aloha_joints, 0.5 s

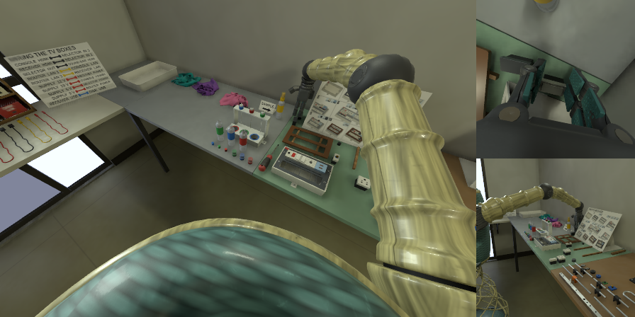R joints 107 -5 16 41 -15 -68 111, 1018 -62 44, 0 -1 -100, 100 -9 0, 43. Torso joints 578. Base. Camera 123 23 601, 60 20 -77, 31 -95 0
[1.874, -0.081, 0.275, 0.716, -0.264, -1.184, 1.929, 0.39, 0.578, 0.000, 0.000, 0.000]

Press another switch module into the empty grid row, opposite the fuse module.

[1.945, -0.071, 0.289, 0.796, -0.268, -1.168, 1.866, 0.30, 0.579, 0.000, 0.000, 0.000]
